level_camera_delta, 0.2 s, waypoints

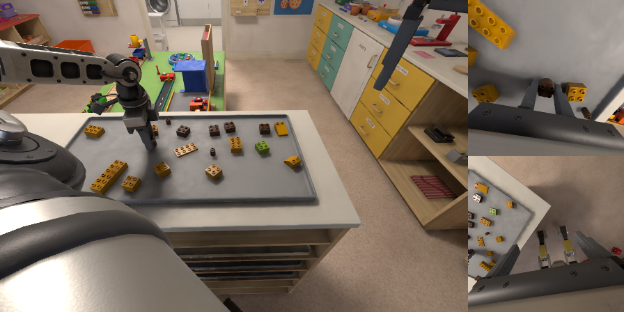R 228 113 202, 0 100 0, 76 0 -65, 110. L -249 405 456, 0 100 0, -15 0 99, 30. Base. Head 40 46. Camera 430, 0 72 70, 100 0 0

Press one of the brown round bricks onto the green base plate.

R500500500 L493474495500500500470 B500500500 E499500
